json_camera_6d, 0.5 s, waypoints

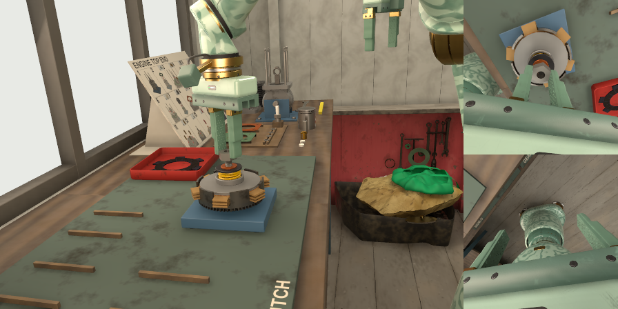R 369 -272 964, 8 95 30, 72 -26 65, 110. L -7 -10 664, 7 95 29, -69 -17 70, 26. Base. Camera 1081, -7 -95 -30
{"right": {"position": [0.369, -0.272, 0.964], "rotation": [-0.693, -0.165, 0.702, 0.717, -0.260, 0.646], "gripper": 0.110}, "left": {"position": [-0.007, -0.010, 0.664], "rotation": [-0.720, 0.249, -0.648, -0.691, -0.167, 0.704], "gripper": 0.026}, "base": [0.000, 0.000, 0.000]}

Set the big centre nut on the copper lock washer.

{"right": {"position": [0.369, -0.272, 0.965], "rotation": [-0.693, -0.166, 0.702, 0.717, -0.260, 0.646], "gripper": 0.110}, "left": {"position": [-0.006, -0.002, 0.667], "rotation": [-0.724, 0.257, -0.640, -0.685, -0.161, 0.710], "gripper": 0.000}, "base": [0.000, 0.000, 0.000]}
